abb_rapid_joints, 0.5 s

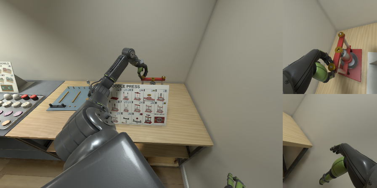R joints 26 47 -90 129 -47 -86 96, 367 -134 72, 58 0 -81, 81 -1 58, 96, tips 15 -12 123, 21 106 124, 4 106 125, -13 107 122, -28 104 102. L joints 29 61 6 80 60 -82 -9, 486 570 241, -1 1 -100, -100 -6 0, 25, tips 17 -29 123, 24 -68 125, 6 -69 125, -10 -40 63, -21 -39 57. Torso joints 451. Base. Head 51 43. Camera 73 67 646, 46 57 -68, 78 -63 0
T_ROB_R: MoveAbsJ [26.4,46.7,-90.3,129.3,-46.7,-85.6,96.2], vmax, fine, tool0;
T_ROB_R: g_MoveTo 96.0;
T_ROB_R: Set_thumb [14.9,-12.1,123.0];
T_ROB_R: Set_index [21.1,105.7,124.2];
T_ROB_R: Set_middle [3.9,106.4,125.3];
T_ROB_R: Set_ring [-12.5,106.7,121.6];
T_ROB_R: Set_little [-28.1,104.4,102.2];
T_ROB_L: MoveAbsJ [29.1,61.3,6.1,79.7,60.0,-82.4,-9.5], vmax, fine, tool0;
T_ROB_L: g_MoveTo 25.1;
T_ROB_L: Set_thumb [16.5,-28.5,123.3];
T_ROB_L: Set_index [23.6,-68.4,125.1];
T_ROB_L: Set_middle [5.8,-68.9,125.0];
T_ROB_L: Set_ring [-9.7,-40.0,63.2];
T_ROB_L: Set_little [-21.2,-39.4,57.2];
Set_torso [451.2];
Set_base [0.0,0.0,0.0];
Set_head [51.3,42.5];

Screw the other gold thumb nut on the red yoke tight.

T_ROB_R: MoveAbsJ [26.4,46.6,-90.2,129.2,-46.7,-85.7,96.1], vmax, fine, tool0;
T_ROB_R: Set_thumb [14.9,-12.0,123.1];
T_ROB_R: Set_index [21.1,105.6,124.3];
T_ROB_R: Set_ring [-12.6,106.7,121.6];
T_ROB_L: MoveAbsJ [31.5,58.6,-0.8,89.1,34.3,-91.6,35.7], vmax, fine, tool0;
T_ROB_L: g_MoveTo 6.6;
T_ROB_L: Set_thumb [16.3,-41.4,120.3];
T_ROB_L: Set_index [22.5,-61.4,124.0];
T_ROB_L: Set_middle [5.8,-61.4,122.7];
T_ROB_L: Set_ring [-9.7,-40.4,61.9];
T_ROB_L: Set_little [-21.2,-39.4,55.7];
Set_head [51.1,42.4];
